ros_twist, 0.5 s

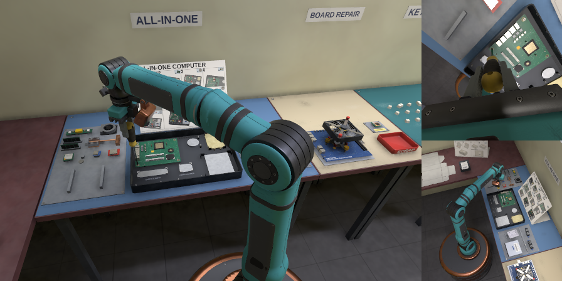R 474 432 178, -1 0 -100, 92 -39 -1, 31. Camera -293 213 786, 75 -8 -65, -7 -100 3

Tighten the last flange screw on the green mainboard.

twist: {linear: {x: 0.000, y: 0.001, z: 0.035}, angular: {x: -0.01, y: 0.00, z: 0.19}}
gripper: {position: 0.021}
